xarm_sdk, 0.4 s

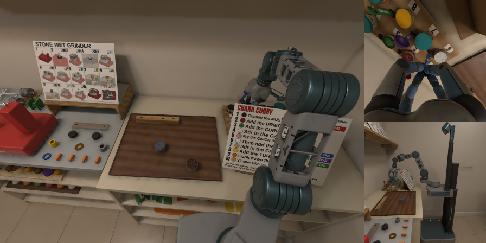R 659 -106 1018, 23 3 -97, -8 100 1, 17, tips 0 -17 156, 7 0 156, 0 20 156, -18 0 157. Base. Head 5 48. Camera 18 170 1567, 67 6 -74, 9 -100 0
arm.set_servo_cartesian([659.0, -106.0, 1018.1, 179.6, 13.7, -175.3])
arm.set_gripper_position(91)
arm.move_thumb(0.0, -16.7, 156.2)
arm.move_index(7.4, 0.0, 156.2)
arm.move_middle(0.0, 19.6, 156.3)
arm.move_ring(-18.0, 0.0, 156.9)
base.move(0.0, 0.0, 0.0)
head.move(5.1, 48.0)

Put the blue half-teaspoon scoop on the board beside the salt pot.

arm.set_servo_cartesian([659.2, -107.6, 998.5, 178.8, 14.5, -174.6])
arm.set_gripper_position(14)
arm.move_thumb(0.0, -2.8, 148.4)
arm.move_index(-10.6, 0.0, 145.1)
arm.move_middle(1.0, -3.4, 143.4)
arm.move_ring(5.2, 0.0, 143.2)
head.move(5.0, 47.9)
